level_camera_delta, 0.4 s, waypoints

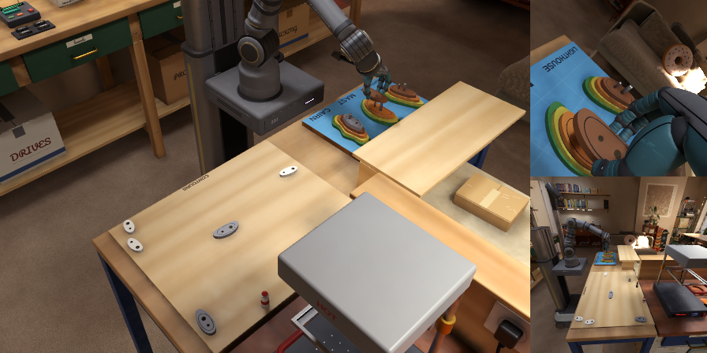R 287 808 1185, 0 100 0, 81 0 59, 29, tips 13 19 104, 18 60 105, 3 61 105. Base. Camera 916, -2 69 73, 100 2 0

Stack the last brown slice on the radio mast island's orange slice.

R521507510500498500485t502519494i499486497m500493498
